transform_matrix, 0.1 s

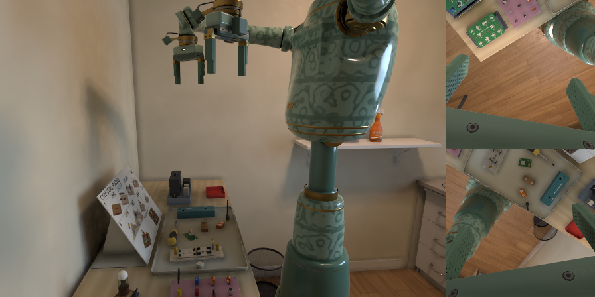R 508 -64 642, 0 0 -100, 71 -70 0, 110. L 404 297 656, 0 0 -100, -71 -71 -1, 110. Base. Camera 483 1006 605, -9 -98 -20, -100 9 0
right matrix: 0.700 0.714 -0.001 0.508 0.714 -0.700 0.001 -0.064 0.000 -0.001 -1.000 0.642; gripper: 0.110
left matrix: 0.708 -0.706 0.004 0.404 -0.706 -0.708 0.005 0.297 -0.001 -0.006 -1.000 0.656; gripper: 0.110
base: 0.000 0.000 0.000

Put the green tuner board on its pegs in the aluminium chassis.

right matrix: 0.700 0.714 -0.001 0.508 0.714 -0.700 0.000 -0.062 -0.001 0.000 -1.000 0.642
left matrix: 0.708 -0.706 0.004 0.404 -0.706 -0.708 0.004 0.299 0.000 -0.006 -1.000 0.656
base: 0.007 -0.002 -0.001
